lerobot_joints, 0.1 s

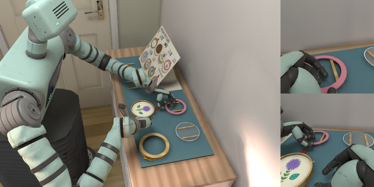R joints 47 43 -39 121 60 -65 96, 497 -10 58, -16 71 -68, 99 12 -10, 10, tips 13 24 105, 13 55 105, 5 37 63. L joints 45 35 -30 108 35 -75 112, 620 101 25, 27 -58 -76, -90 -43 0, 12, tips 14 -22 90, 15 -57 92, 5 -37 62. Torso joints 101. Base. Camera 508 -733 884, -2 73 -68, 100 4 1
{"right_j1.pos": 47.4, "right_j2.pos": 42.8, "right_j3.pos": -38.6, "right_j4.pos": 121.1, "right_j5.pos": 59.6, "right_j6.pos": -65.3, "right_j7.pos": 95.9, "right_grip.pos": 12, "right_thumb_x.pos": 12.8, "right_thumb_y.pos": 23.8, "right_thumb_z.pos": 104.5, "right_index_x.pos": 12.6, "right_index_y.pos": 55.3, "right_index_z.pos": 105.5, "right_middle_x.pos": 5.1, "right_middle_y.pos": 36.6, "right_middle_z.pos": 62.9, "left_j1.pos": 44.6, "left_j2.pos": 35.2, "left_j3.pos": -30.2, "left_j4.pos": 108.0, "left_j5.pos": 35.1, "left_j6.pos": -75.0, "left_j7.pos": 112.4, "left_grip.pos": 15, "left_thumb_x.pos": 14.0, "left_thumb_y.pos": -22.0, "left_thumb_z.pos": 90.4, "left_index_x.pos": 14.6, "left_index_y.pos": -57.1, "left_index_z.pos": 91.9, "left_middle_x.pos": 4.8, "left_middle_y.pos": -36.7, "left_middle_z.pos": 62.3, "t1.pos": 100.6, "forward.pos": 0.0, "left.pos": 0.0, "turn_left.pos": 0.0}

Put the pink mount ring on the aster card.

{"right_j1.pos": 47.4, "right_j2.pos": 42.8, "right_j3.pos": -38.6, "right_j4.pos": 121.1, "right_j5.pos": 59.6, "right_j6.pos": -65.3, "right_j7.pos": 95.9, "right_grip.pos": 12, "right_thumb_x.pos": 13.0, "right_thumb_y.pos": 23.9, "right_thumb_z.pos": 104.5, "right_index_x.pos": 12.5, "right_index_y.pos": 55.5, "right_index_z.pos": 105.5, "right_middle_x.pos": 5.1, "right_middle_y.pos": 36.4, "right_middle_z.pos": 63.3, "left_j1.pos": 44.0, "left_j2.pos": 34.9, "left_j3.pos": -30.7, "left_j4.pos": 106.8, "left_j5.pos": 33.5, "left_j6.pos": -73.1, "left_j7.pos": 111.8, "left_grip.pos": 16, "left_thumb_x.pos": 14.1, "left_thumb_y.pos": -21.9, "left_thumb_z.pos": 90.4, "left_index_x.pos": 14.6, "left_index_y.pos": -57.3, "left_index_z.pos": 91.9, "left_middle_x.pos": 4.7, "left_middle_y.pos": -36.7, "left_middle_z.pos": 62.3, "t1.pos": 100.6, "forward.pos": 0.0, "left.pos": 0.0, "turn_left.pos": 0.0}
